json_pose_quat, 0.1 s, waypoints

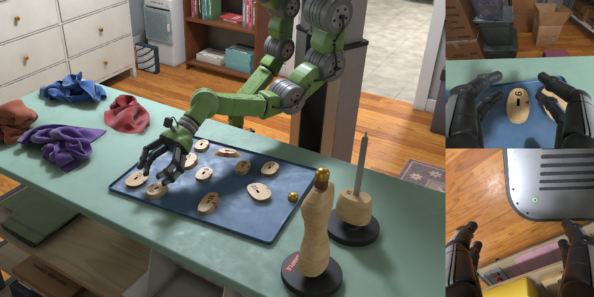R 179 -183 436, 0 0 -100, 0 100 0, 126, tips 18 -74 147, 18 74 147, -18 74 147, -18 -74 147. L 730 294 849, 81 31 -50, 36 -93 0, 54, tips 18 35 147, 18 -35 147, -18 -35 147, -18 35 147. Base. Camera 1134 1383 1627, -42 -74 -52, -87 50 -1
{"right": {"position": [0.179, -0.183, 0.436], "rotation": [0.001, 0.000, -1.000, 0.000], "gripper": 0.126, "thumb": [0.018, -0.074, 0.147], "index": [0.018, 0.074, 0.147], "middle": [-0.018, 0.074, 0.147], "ring": [-0.018, -0.074, 0.147]}, "left": {"position": [0.730, 0.294, 0.849], "rotation": [0.090, -0.852, -0.158, -0.491], "gripper": 0.054, "thumb": [0.018, 0.035, 0.147], "index": [0.018, -0.035, 0.147], "middle": [-0.018, -0.035, 0.147], "ring": [-0.018, 0.035, 0.147]}, "base": [0.000, 0.000, 0.000]}

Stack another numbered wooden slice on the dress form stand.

{"left": {"position": [0.730, 0.294, 0.848], "rotation": [0.090, -0.852, -0.158, -0.492]}, "base": [0.001, -0.001, 0.000]}
